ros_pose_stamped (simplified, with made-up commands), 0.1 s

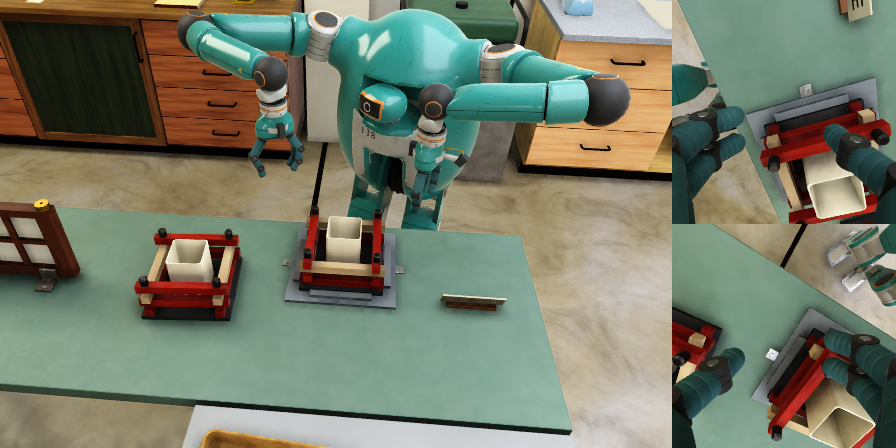R 371 -189 211, 1 0 -100, -80 59 -1, 59, tips 0 -39 146, 12 38 147, -12 38 146. L 322 157 205, 0 0 -100, 100 1 0, 59, tips 0 39 145, 12 -37 147, -12 -38 146. Base. Camera 1280 377 945, -69 -31 -65, -42 91 1
right_pose: {position: {x: 0.3705, y: -0.1889, z: 0.2108}, orientation: {x: -0.451, y: 0.893, z: -0.002, w: 0.006}}
right_gripper: {position: 0.0593}
right_thumb: {thumb_x: 0.0000, thumb_y: -0.0388, thumb_z: 0.1458}
right_index: {index_x: 0.0115, index_y: 0.0376, index_z: 0.1465}
right_middle: {middle_x: -0.0115, middle_y: 0.0377, middle_z: 0.1464}
left_pose: {position: {x: 0.3219, y: 0.1566, z: 0.2055}, orientation: {x: 0.704, y: 0.710, z: 0.000, w: 0.003}}
left_gripper: {position: 0.0593}
left_thumb: {thumb_x: 0.0000, thumb_y: 0.0389, thumb_z: 0.1454}
left_index: {index_x: 0.0115, index_y: -0.0375, index_z: 0.1466}
left_middle: {middle_x: -0.0115, middle_y: -0.0375, middle_z: 0.1464}
base: {forward: 0.0000, left: 0.0000, turn_left: 0.000}

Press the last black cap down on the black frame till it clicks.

finished: true
